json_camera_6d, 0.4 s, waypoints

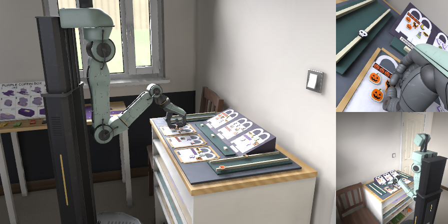R 50 93 1718, 2 96 30, 98 -8 19, 0, tips 22 42 129, 25 66 131, 8 53 90, -13 48 80. Base. Camera 619, -2 -95 -30
{"arm": {"position": [0.050, 0.093, 1.718], "rotation": [-0.203, -0.286, 0.936, 0.979, -0.077, 0.189], "gripper": 0.000, "thumb": [0.022, 0.042, 0.129], "index": [0.025, 0.066, 0.131], "middle": [0.008, 0.053, 0.090], "ring": [-0.013, 0.048, 0.080]}, "base": [0.000, 0.000, 0.000]}

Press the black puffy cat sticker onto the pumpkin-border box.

{"arm": {"position": [0.050, 0.101, 1.720], "rotation": [-0.203, -0.286, 0.936, 0.979, -0.077, 0.189], "gripper": 0.000, "thumb": [0.022, 0.050, 0.129], "index": [0.025, 0.063, 0.131], "middle": [0.007, 0.052, 0.089], "ring": [-0.013, 0.048, 0.079]}, "base": [0.000, 0.000, 0.000]}
